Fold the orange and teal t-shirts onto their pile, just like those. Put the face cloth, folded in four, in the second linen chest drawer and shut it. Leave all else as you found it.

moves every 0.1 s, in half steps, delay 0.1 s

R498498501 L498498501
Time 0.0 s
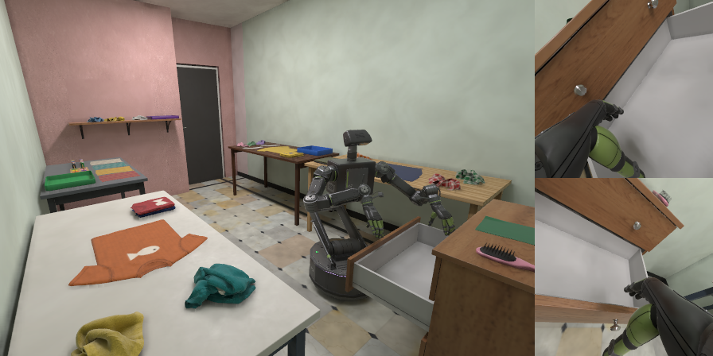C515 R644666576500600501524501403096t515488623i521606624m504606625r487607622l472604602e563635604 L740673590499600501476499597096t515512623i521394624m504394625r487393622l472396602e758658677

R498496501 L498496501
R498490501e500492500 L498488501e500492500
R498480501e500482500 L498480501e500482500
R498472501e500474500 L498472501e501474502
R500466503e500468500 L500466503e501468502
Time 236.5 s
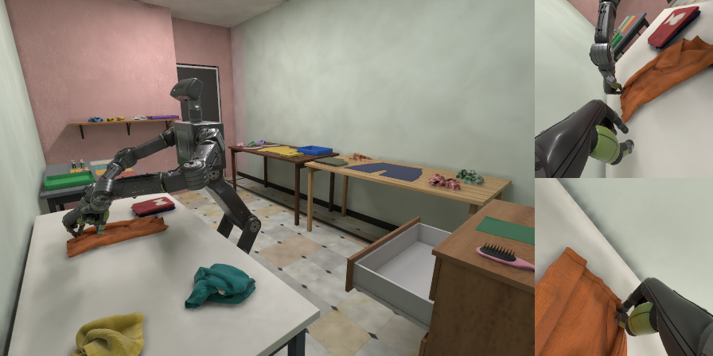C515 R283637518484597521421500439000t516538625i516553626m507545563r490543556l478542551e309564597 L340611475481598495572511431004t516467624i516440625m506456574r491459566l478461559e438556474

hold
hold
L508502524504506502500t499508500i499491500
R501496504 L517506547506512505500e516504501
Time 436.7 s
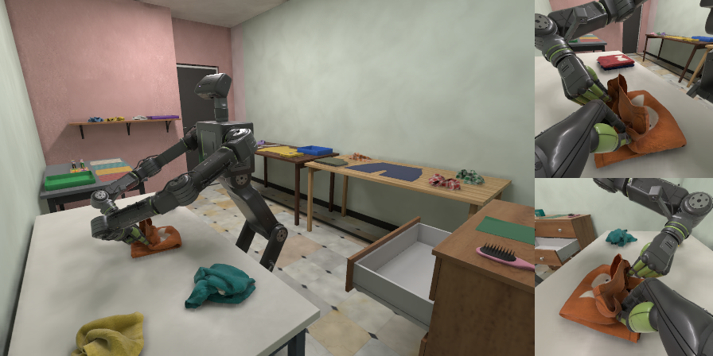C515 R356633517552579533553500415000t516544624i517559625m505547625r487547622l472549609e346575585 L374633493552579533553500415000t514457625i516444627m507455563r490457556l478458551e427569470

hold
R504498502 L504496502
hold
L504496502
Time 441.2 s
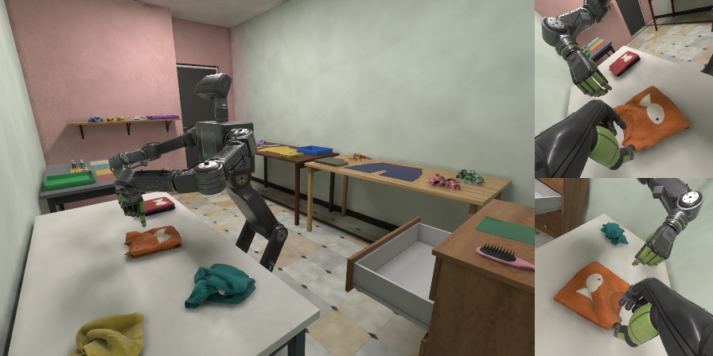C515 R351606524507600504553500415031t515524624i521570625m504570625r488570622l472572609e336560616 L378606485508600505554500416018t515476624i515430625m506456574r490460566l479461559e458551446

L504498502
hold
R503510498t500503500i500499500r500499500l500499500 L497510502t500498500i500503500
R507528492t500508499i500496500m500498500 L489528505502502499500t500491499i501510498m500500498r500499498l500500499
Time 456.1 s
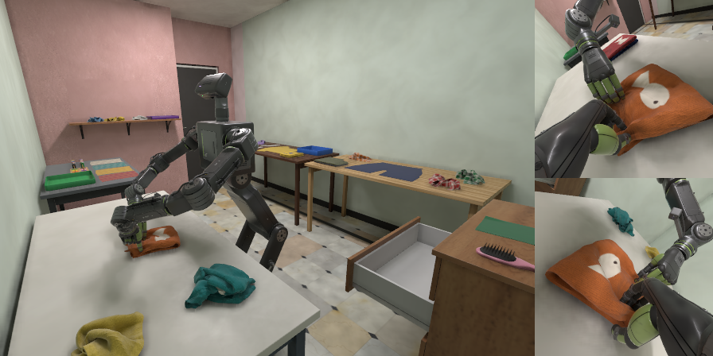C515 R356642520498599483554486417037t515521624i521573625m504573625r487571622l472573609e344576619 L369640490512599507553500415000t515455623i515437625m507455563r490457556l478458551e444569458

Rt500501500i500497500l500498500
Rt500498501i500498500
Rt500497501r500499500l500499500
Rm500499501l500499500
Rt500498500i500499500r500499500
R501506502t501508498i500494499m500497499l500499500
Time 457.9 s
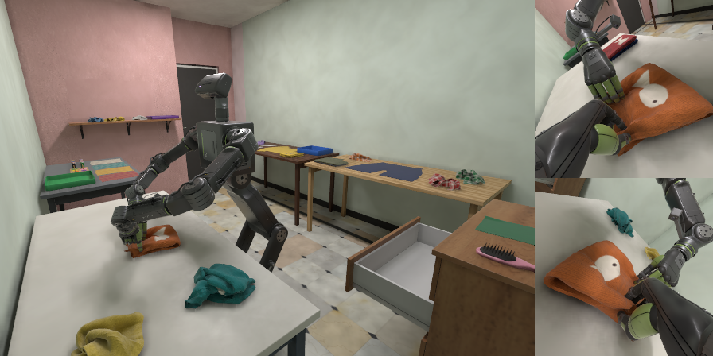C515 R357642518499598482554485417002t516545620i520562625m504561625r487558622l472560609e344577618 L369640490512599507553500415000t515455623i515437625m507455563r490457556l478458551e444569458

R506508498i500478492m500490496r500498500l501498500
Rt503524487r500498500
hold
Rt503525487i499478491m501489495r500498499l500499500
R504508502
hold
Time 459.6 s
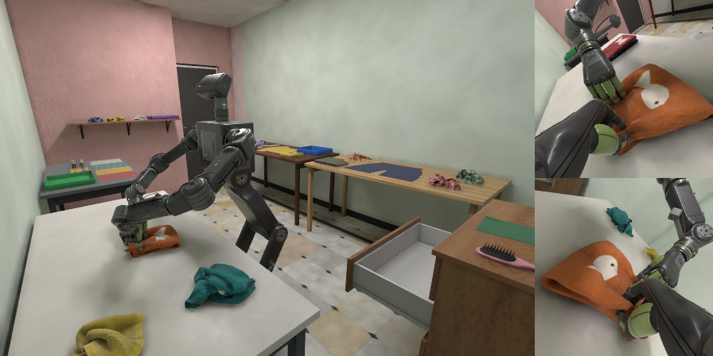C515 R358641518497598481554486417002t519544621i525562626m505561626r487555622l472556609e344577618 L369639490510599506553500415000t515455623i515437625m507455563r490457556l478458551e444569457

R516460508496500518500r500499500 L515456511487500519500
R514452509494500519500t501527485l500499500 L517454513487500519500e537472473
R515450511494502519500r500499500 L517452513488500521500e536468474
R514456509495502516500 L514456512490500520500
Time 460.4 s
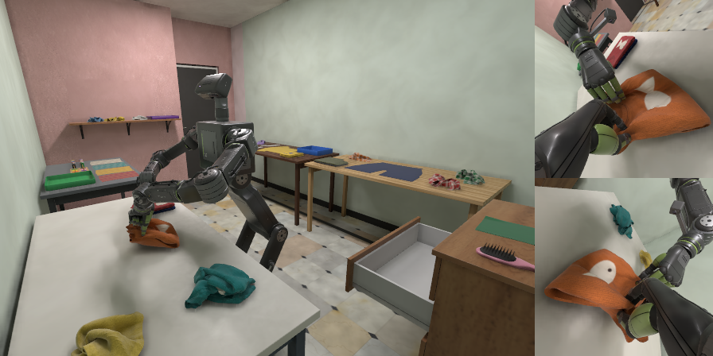C515 R362626521476594475555493417001t516545621i518563626m504559625r487554622l472555609e343573625 L373623493485598490553500415000t515455623i515437625m507455563r490457556l478458551e458559448

Rt501508497i502486496m500494498r500499500
R503498500t500510496m500493497l500499500
L502498503
Rr500499500
R504498502
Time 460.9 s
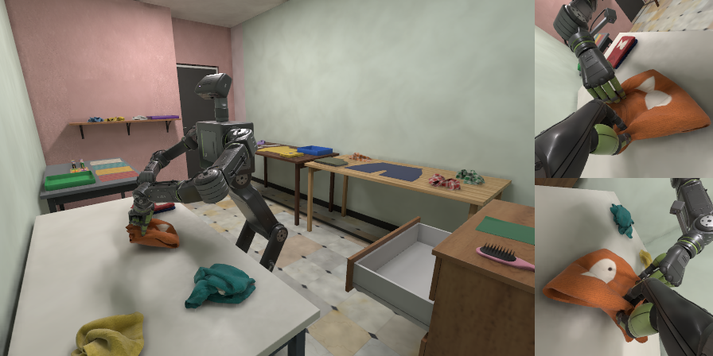C515 R362626521475594476555493417002t517543622i521562626m504559626r487553622l472554609e343573625 L373623493486599491553500415000t515455623i515437625m507455563r490457556l478458551e458559448

hold
R503498500
hold
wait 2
R504480502495498504500 L504480502498498504500
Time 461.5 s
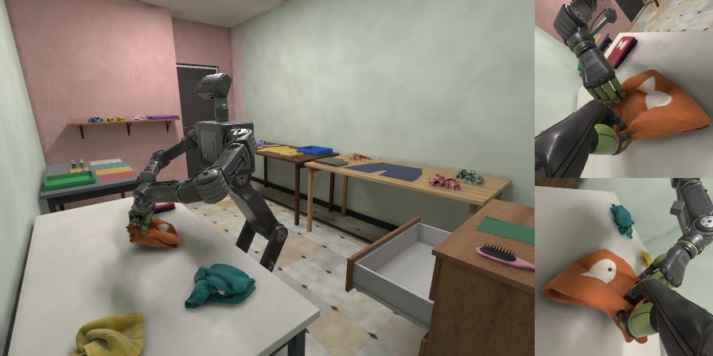C515 R362626521476594476555493417002t517543622i521562626m504559626r487553622l472554609e343573625 L373623493486599491553500415000t515455623i515437625m507455563r490457556l478458551e458559448

R505460504493496508500 L508460504493496508500
R505448506493496510500 L510446507490496510500
R506444508491496511500 L511442509491496511500
R508440507491494511500 L511440509491494511500
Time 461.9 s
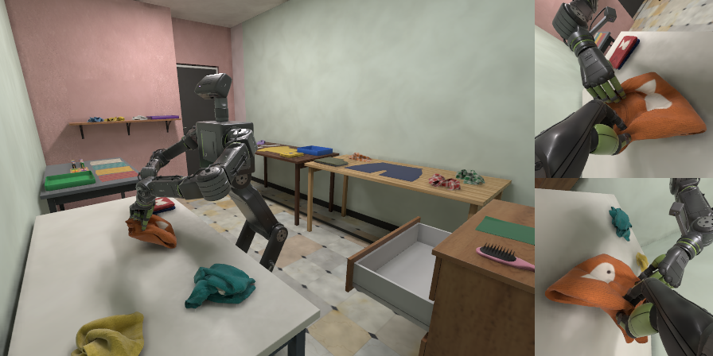C515 R362619521472592471557492418002t517543622i521562626m504559626r487553622l472554609e342571627 L374616494481597487555499416000t515455623i515437625m507455563r490457556l478458551e461556446

R506438505489494513500 L512438506489494513500
R506436505489494513500 L513438508489494513500
R506438505491494511500 L513436508491494511500e510468493
R506440505491492509500 L513440511491494509500
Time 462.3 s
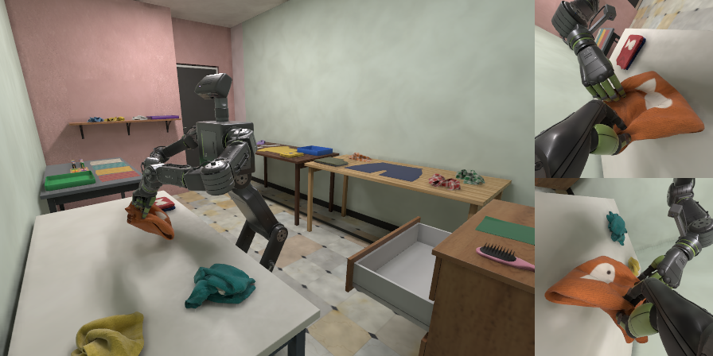C515 R363606522465586463562491422002t517543622i521562626m504559626r487553622l472554609e341567629 L375603495473594479559499419000t515455623i515437625m507455563r490457556l478458551e464551444

R506444505493492508500 L511444509491492509500
R504448505493494508500 L510448507493494508500
R505454504493496508500 L510454507495496506500
R506460505495496506500 L510460507494496505500
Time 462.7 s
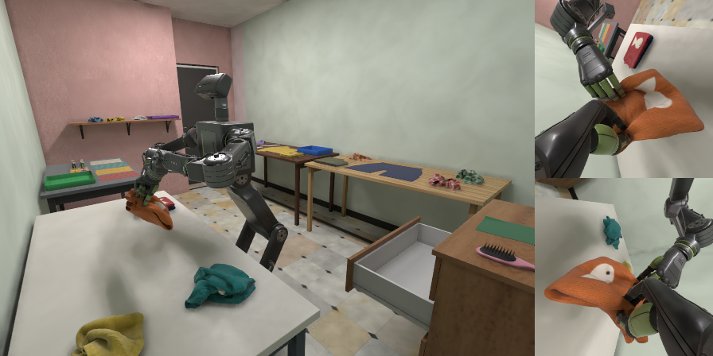C515 R364594523462581456566491425002t517543622i521562626m504559626r487553622l472554609e340562631 L377591496468591472562498422000t515455623i515437625m507455563r490457556l478458551e466545443

R505466504496496505500 L509468506494496505500
R504480502497498502500 L504480505
hold
hold
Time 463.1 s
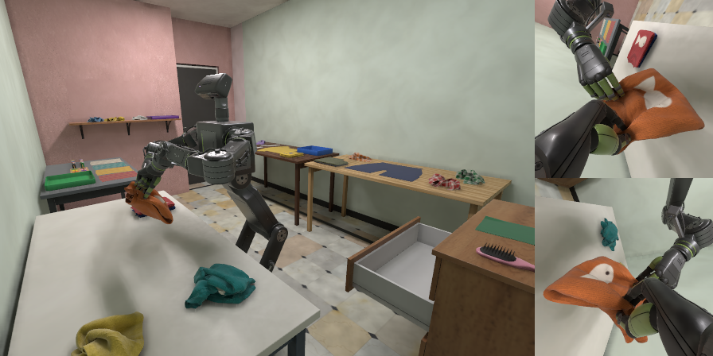C515 R365587523460579453568491427002t517543622i521562626m504559626r487553622l472554609e339559631 L379584497466588468564497424000t515455623i515437625m507455563r490457556l478458551e466543443

L503498500
R501498502
hold
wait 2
L501498502500498500500 B499497500
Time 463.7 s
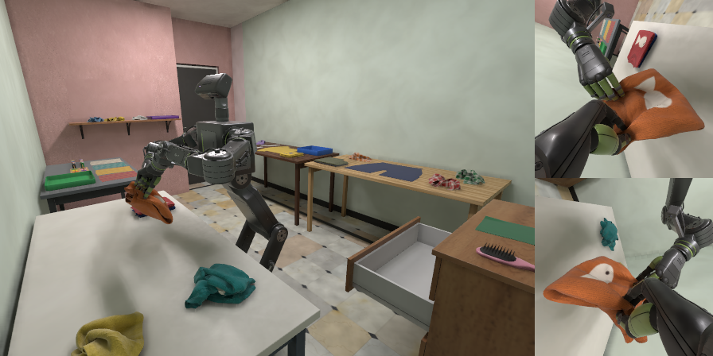C515 R364587523460579453568491427002t517543622i521562626m504559626r487553622l472554609e339559632 L379584497466589468564497423000t515455623i515437625m507455563r490457556l478458551e466543443

B497491500
B495483500
B492475500
B490467500
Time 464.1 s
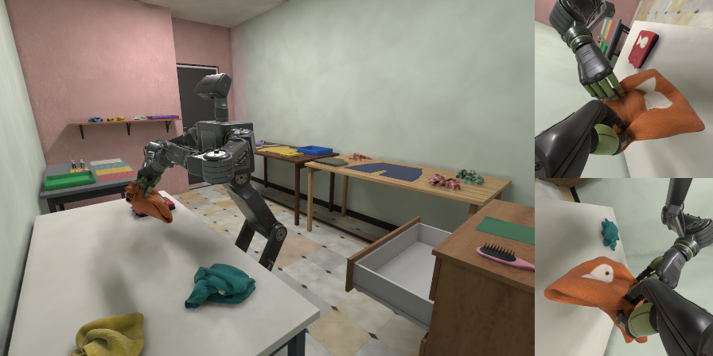C515 R363587527460579453568491427002t517543622i521562626m504559626r487553622l472554609e338559635 L377584501466589468565498424000t515455623i515437625m507455563r490457556l478458551e464543447

B487460499
B485454499
B483449499
B483444500
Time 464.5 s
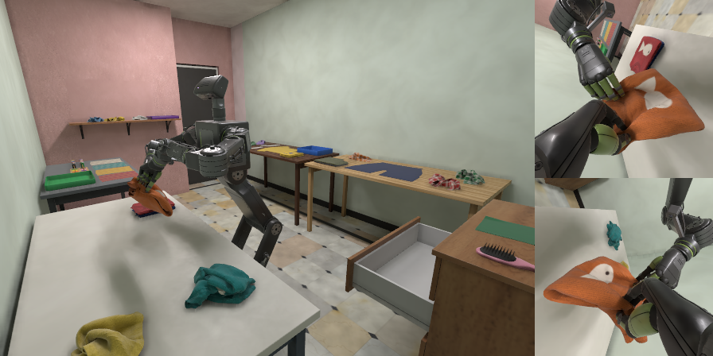C515 R356587546460579453568491427002t517543622i521562626m504559626r487553622l472554609e332559652 L370584520466589468565497424000t515455623i515437625m507455563r490457556l478458551e458543463

B481440500
B480439500
B480437499
B480436499
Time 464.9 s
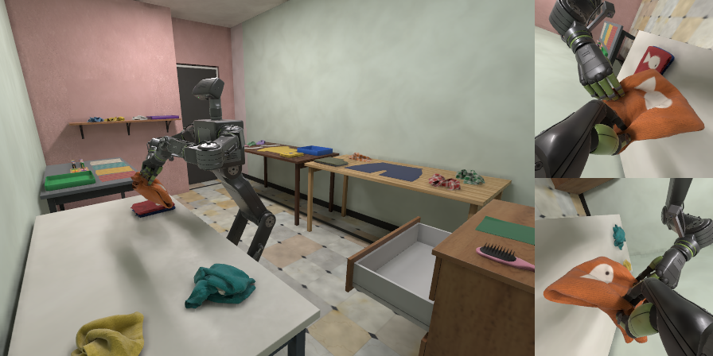C515 R347587572460579453568491427002t517543622i521562626m504559626r487553622l472554609e323559677 L361584546466589468565497424000t515455623i515437625m507455563r490457556l478458551e449543488

B480436499
B480438500
B481441500
B482444499
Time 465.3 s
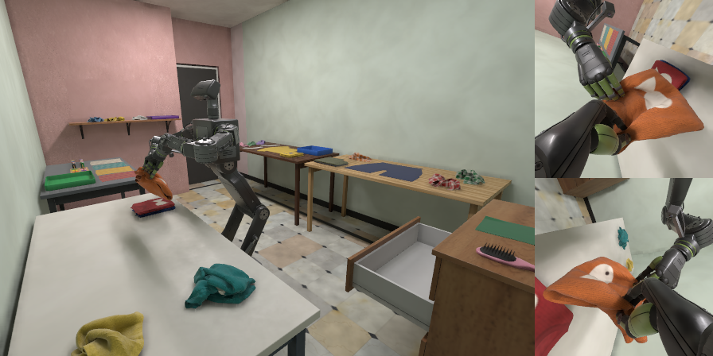C515 R337587599460578453568491427002t517543622i521562626m504559626r487553622l472554609e314559704 L351584573466589468565497424000t515455623i515437625m507455563r490457556l478458551e439543515

B483449499
B485454499
B487460500
B490467500
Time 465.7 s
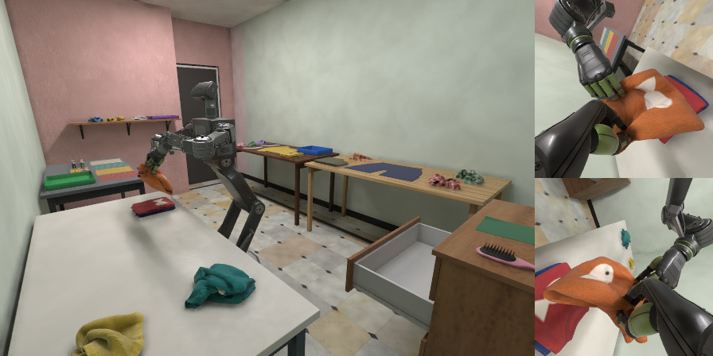C515 R329587621460578453567491427002t517543622i521562626m504559626r487553622l472554609e306559727 L344584595466589468564497424000t515455623i515437625m507455563r490457556l478458551e431543538

B492474500
B495482500
B497490500
hold
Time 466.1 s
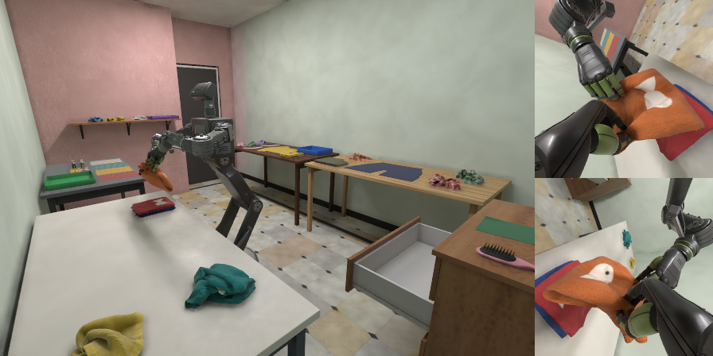C515 R326587631460578453567491427002t517543622i521562626m504559626r487553622l472554609e301560738 L340584605466589468565497424000t515455623i515437625m507455563r490457556l478458551e427543549

hold
hold
hold
hold
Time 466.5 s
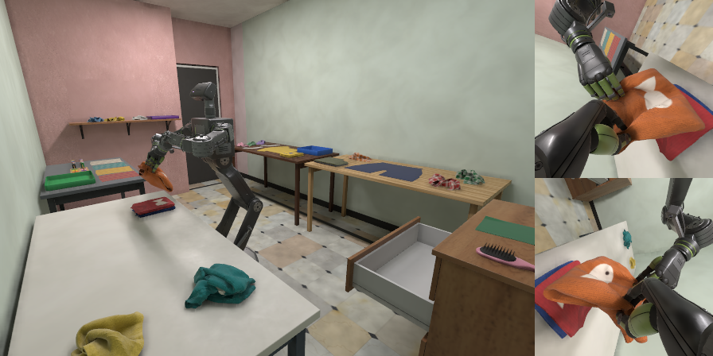C515 R326587630460579453567491427002t517543622i521562626m504559626r487553622l472554609e301559739 L340584604466589468565497424000t515455623i515437625m507455563r490457556l478458551e427543550

hold
hold
hold
hold
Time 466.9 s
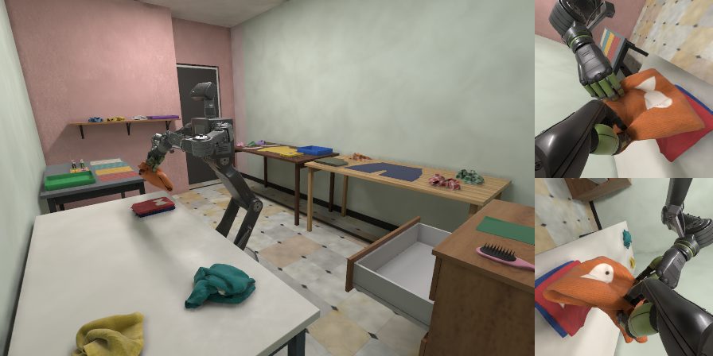C515 R326587631460578453567491427002t517543622i521562626m504559626r487553622l472554609e301559740 L340584605466589468564497424000t515455623i515437625m507455563r490457556l478458551e426543550

hold
hold
R498512497502500496500 L499512496502500496500
R495528489505498494500 L496528491507498492500
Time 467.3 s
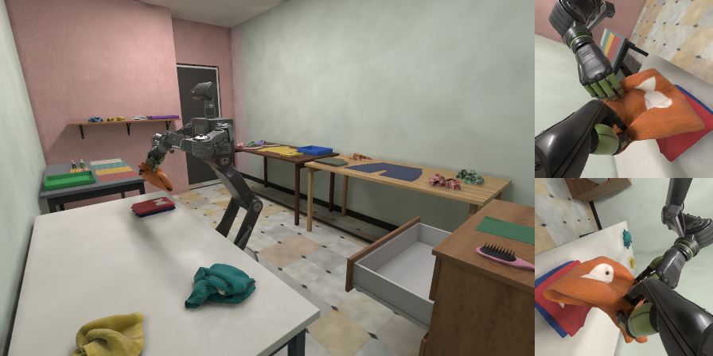C515 R326587631460579453567491427002t517543622i521562626m504559626r487553622l472554609e301559740 L340584605466589468564497424000t515455623i515437625m507455563r490457556l478458551e426543550

R491538484507498490500 L493538488509498491500
R490540483509498489500 L492540486507498490500
R490544483511496487500 L491544484509496489500
R488546484511496487500 L490548483511496487500
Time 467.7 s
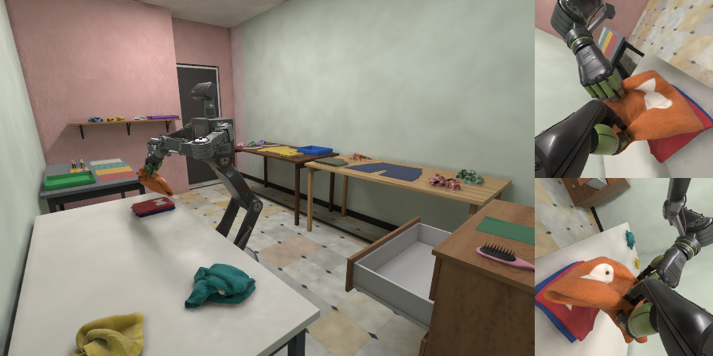C515 R324596627467584458568490427002t517543622i521562626m504559626r487553622l472554609e301562737 L338593602474593473565497424000t515455623i515437625m507455563r490457556l478458551e426546550

R487550482509496486500 L489552481512498486500
R484554482511496485500 L487554482512498486500
R483554480512498486500 L487554482511496485500
R483554480512498486500 L485554483511496485500
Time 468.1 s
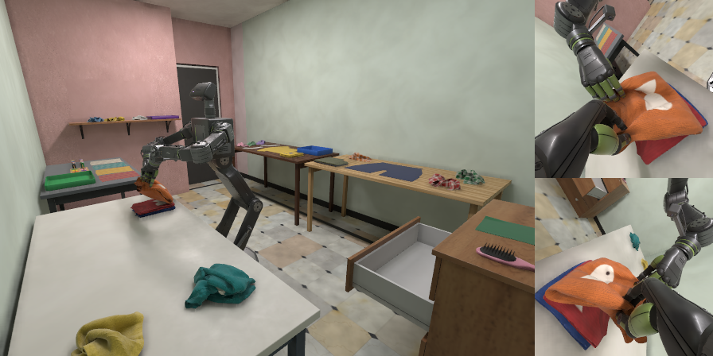C515 R321607624476590463569489428002t518543622i521562626m504559626r487553622l472554609e301564731 L336604598483597480567497425000t515455623i515437625m507455563r490457556l478458551e424550552

R481554481513498483500 L484554482514498485500
R480552483513498483500 L483554483514498485500
R481550484514498485500 L484550485514498485500
R484548485512498486500 L484548485512500486500
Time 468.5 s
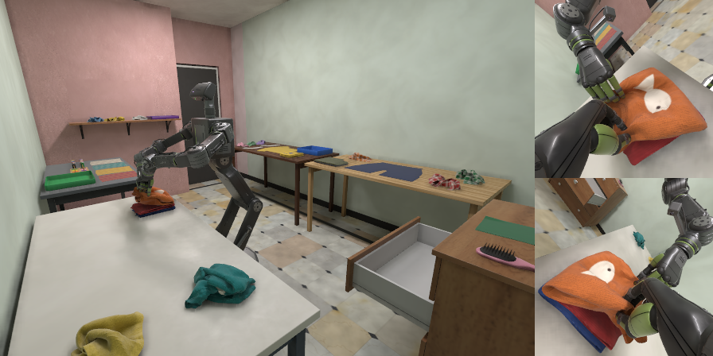C515 R317620619489596473568488428002t518543622i521562626m504559626r487553622l472554609e301569724 L332618594497600491568495427000t515455623i515437625m507455563r490457556l478458551e419556554

R485542486512500486500 L485544486512500486500e467518516
R485538486511500487500t499511496 L486540488511498487500
R486534488509500489500 L486534488509498489500
R490530490509500491500 L489530491507500490500
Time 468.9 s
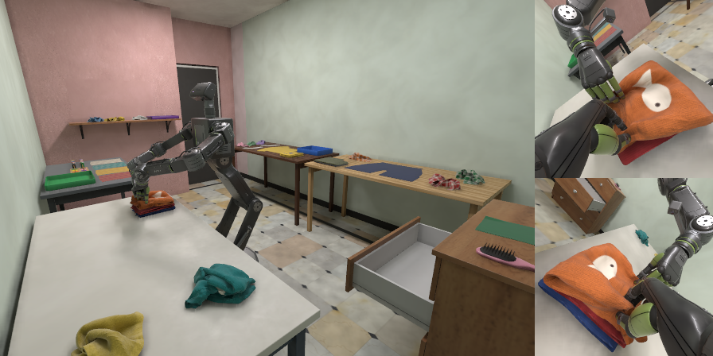C515 R313630616499598482568487428002t518543622i521562626m504559626r487553622l472554609e303573715 L329627591507600500568495427000t515455623i516437625m507455563r490457556l478458551e413560557

R494520495505500496500t500513495i499485495m501493497 L494516495504500495500
Rt500517493i499484495m501492497
R496518498501500502500t500520491i499482493m501491496 L500504497
Rt501523488i498480492m500490495
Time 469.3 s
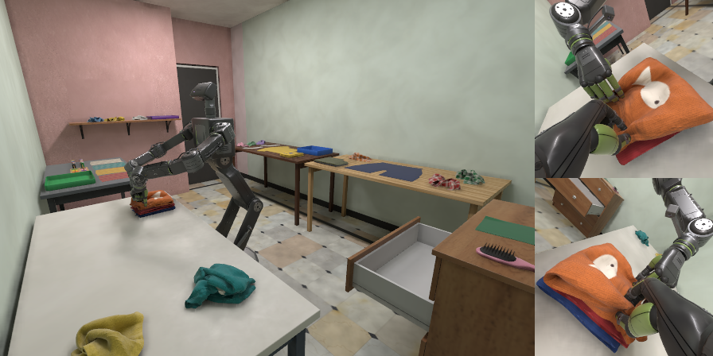C515 R313631615503599484567486428002t518543622i522561626m504559626r487553622l472554609e304574711 L328630591510599502568495427000t515455623i516437625m507455563r490457556l478458551e409563560

Rt501527486i498478491m500489495
Rt502530483i498476490m501488494
hold
hold
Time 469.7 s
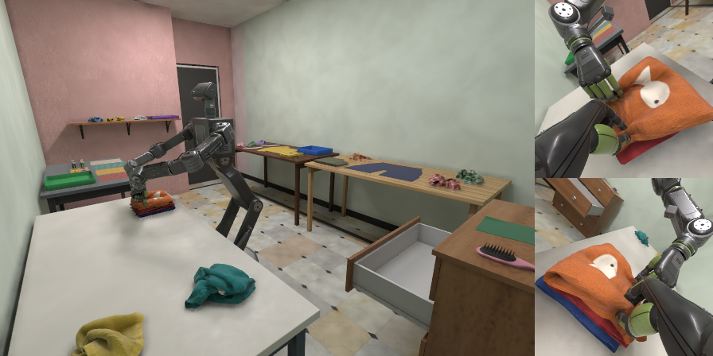C515 R313631615504599484568485428001t518544622i521561626m504558626r487553622l472554609e304574711 L328630591510599502568495427000t515455623i516437625m507455563r490457556l478458551e409563560

R498518501
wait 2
R496518501t501522488i500481492m500493496r500503500l499503501 L502502499t504474485i505530486m500500501r500501501l500500501
R492516503t499499499i501498498m500506499r500512501l498512501 L504502495t502498497i502511496m500500502r500502503l501502503
R491516504t497476503i501514499m500517500r500523501l499522501 L504502492t500522501i499491500m500501506r500504506l501502505
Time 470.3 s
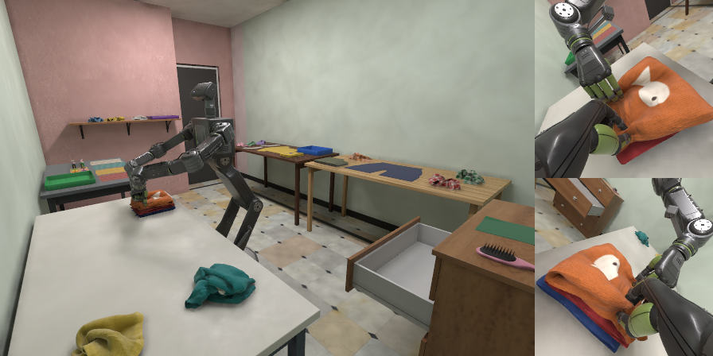C515 R313631615504599484568485428001t518544622i520561626m504559626r487553622l472555610e304574711 L328630590510599502568495427000t515455623i516437625m507455563r490457556l478458551e409563560

R490516507t497469503i500517499m500515500r501518500l501522499 L505502494t500527501i499485501m500503509r500501505l501502507
R491514509t497468502i500518500m500518500r501509499 L505500494t500527500i499482501m500501505r500501504
R493512508t498474500i500516501m499514500r500508499l502507499 L505500496500500500500t500514500i499485501m500500506l500500504
R493512510t498475500i500513500m499511499r500506499 L503500498t500503500i499489500r500500502
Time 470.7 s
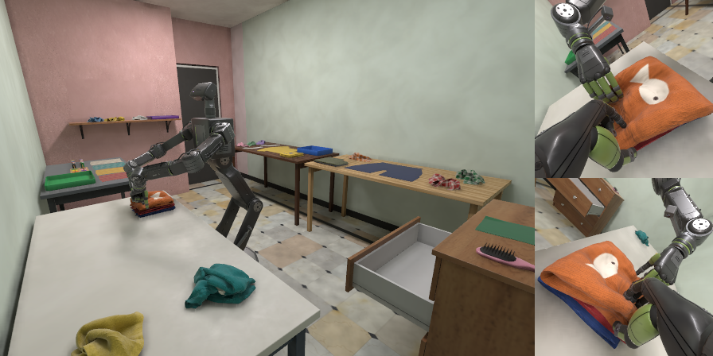C515 R311632616503599484568486428042t515520624i521576624m504578625r488574622l472580609e304574711 L329631589510599502568495427027t515484624i516425625m507457571r490460563l479461558e410563560

R496508508t500495500m500506500 L503500498i499492500r500500502
R498506507t501506501i500507501 L504500495t500498500r500500502
R498506504t501509501i500505501m500500501 L505500494i499497500r500500502
R496506505t501507501i500503501m500498501 L505502494
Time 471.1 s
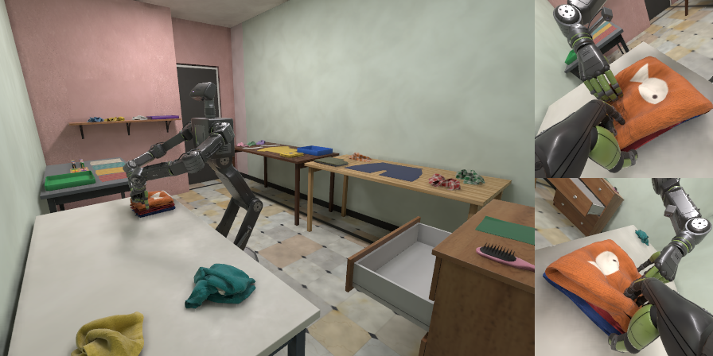C515 R309632617503599484568486428061t515509624i521584625m504586625r488580621l473582610e304574712 L329631588510599503568495427031t515484624i515418625m507457575r490460565l478461560e411563559

R498506507i500502501m500496501 L505502494i499500500
R496506505t500502500i499500501m500495500 Li499502500
R498506504i499498501m500494500 Li500504500
Ri500497500m500494499 Li500506500
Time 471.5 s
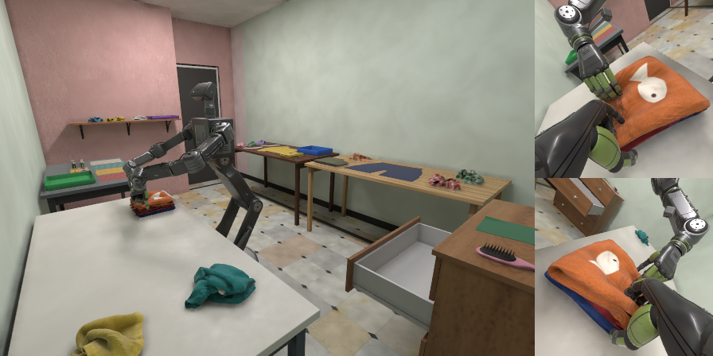C515 R309632618504599483568485428054t515515625i521585626m504584626r488580621l473582610e304574713 L330631587510599503568495427032t515484624i515417625m507457575r490460566l479461560e411563559

Ri500496500m500493500 Li500507500
Ri500496500 Li500508500
Ri500495500m500494499 Li500508500
Ri500495500m500493499
Ri500494500 Li501507500
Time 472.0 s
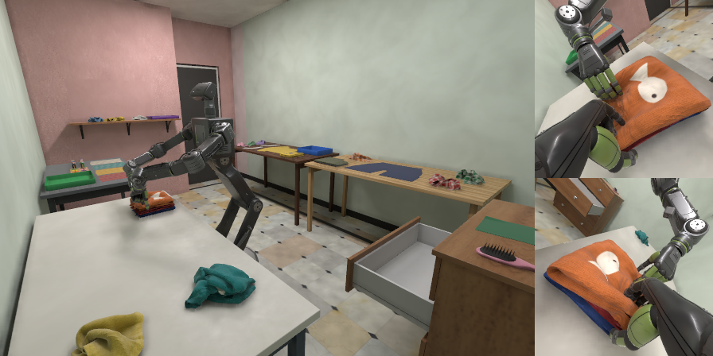C515 R309632618504599483568485428052t515515625i521583626m504581626r488580621l473582610e304574713 L330631587510599503568496427030t515484624i514421625m507457575r490460566l479461560e411563559

hold
Ri499494500
Ri499493500m501494499 Li501506499
R496496508505502504500i500493499 L506492498498502501500
R495478511508504504500i500493499e488476504 L508480497498504504500
R497460512511506505500m500497499e482466506 L509464496498506507500i500503500
